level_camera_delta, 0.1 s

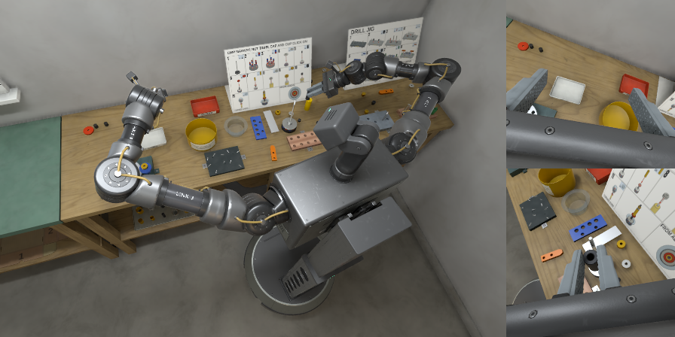R 297 979 924, -76 64 5, 7 0 100, 18. L -357 834 742, -34 65 68, 90 1 44, 108. Base. Camera 1244, 4 88 48, 100 -4 0

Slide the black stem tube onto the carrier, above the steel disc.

R471501501500500500483 L500500500 B500500500
